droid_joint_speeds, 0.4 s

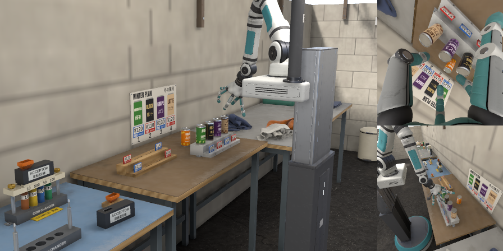R joints 36 30 138 -31 -25 -78, 474 -229 256, 57 -14 -81, 26 97 2, 78, tips 0 -47 147, 111 -36 131, 27 38 147, -28 39 147, -112 -36 130. Torso joints 913. Base. Camera -679 1888 656, 54 -81 -21, -83 -56 0

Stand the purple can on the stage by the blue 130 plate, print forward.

done
